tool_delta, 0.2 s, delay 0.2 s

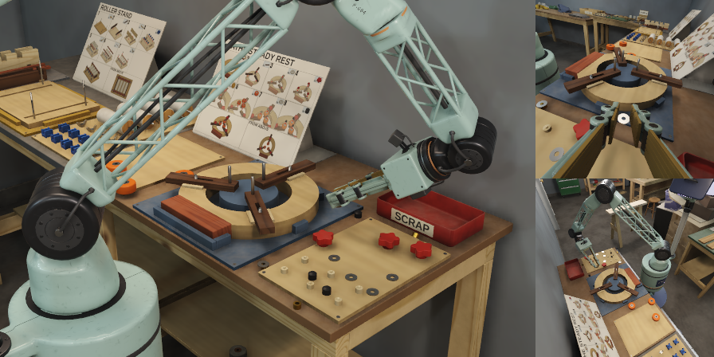R 161 742 1473, -69 55 46, 56 0 83, 24. Camera 827, 0 43 90, 100 1 0

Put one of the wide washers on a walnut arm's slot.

R561549555509500494498
